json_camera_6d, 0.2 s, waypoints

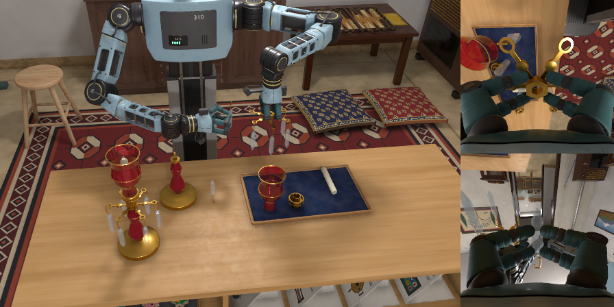R 8 -124 1594, 95 -15 28, -31 -59 75, 5, tips 19 -10 108, 19 11 108, -19 11 108, -19 -11 108. L 131 -119 1523, -1 75 66, -11 -66 75, 21, tips 19 18 109, 19 -19 109, -19 -18 109, -19 18 109. Base. Camera 1118, 1 -78 -62
{"right": {"position": [0.008, -0.124, 1.594], "rotation": [-0.055, 0.795, 0.604, -0.311, -0.589, 0.746], "gripper": 0.005, "thumb": [0.019, -0.010, 0.108], "index": [0.019, 0.011, 0.108], "middle": [-0.019, 0.011, 0.108], "ring": [-0.019, -0.011, 0.108]}, "left": {"position": [0.131, -0.119, 1.523], "rotation": [-0.994, 0.064, -0.089, -0.110, -0.656, 0.747], "gripper": 0.021, "thumb": [0.019, 0.018, 0.109], "index": [0.019, -0.019, 0.109], "middle": [-0.019, -0.018, 0.109], "ring": [-0.019, 0.018, 0.109]}, "base": [0.000, 0.000, 0.000]}

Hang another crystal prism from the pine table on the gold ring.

{"right": {"position": [0.063, -0.131, 1.600], "rotation": [0.002, 0.787, 0.617, -0.140, -0.611, 0.779], "gripper": 0.000, "thumb": [0.019, -0.009, 0.108], "index": [0.019, 0.008, 0.106], "middle": [-0.019, 0.009, 0.106], "ring": [-0.019, -0.008, 0.106]}, "left": {"position": [0.131, -0.119, 1.523], "rotation": [-0.994, 0.065, -0.089, -0.110, -0.655, 0.748], "gripper": 0.006, "thumb": [0.019, 0.009, 0.103], "index": [0.020, -0.006, 0.101], "middle": [-0.018, -0.005, 0.100], "ring": [-0.018, 0.006, 0.101]}, "base": [0.000, 0.000, 0.000]}
